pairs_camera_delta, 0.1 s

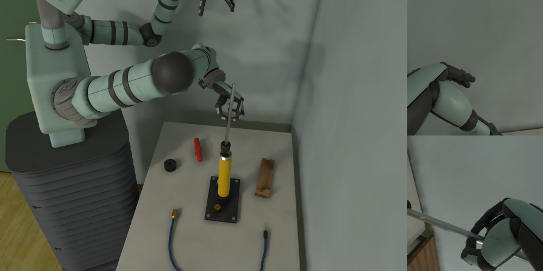R 75 -39 1027, -10 98 -16, 99 8 -9, 1, tips 14 28 90, 16 45 92, 6 38 52. L 40 -397 1143, 16 97 -17, -98 17 7, 81, tips 13 10 103, 18 -89 104, 3 -90 105. Base. Camera 1799, 0 -73 -69

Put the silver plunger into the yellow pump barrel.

R: position x=+2 y=+8 z=+0 rotation rx=+0.1 ry=+0.0 rz=+0.1 grip=-1 thumb thumb_x=+1 thumb_y=+6 thumb_z=-2 index index_x=+1 index_y=-6 index_z=-3 | L: position x=+0 y=+0 z=+0 thumb thumb_x=+0 thumb_y=+0 thumb_z=+0 | base forward=+0 left=+0 turn_left=+0.0
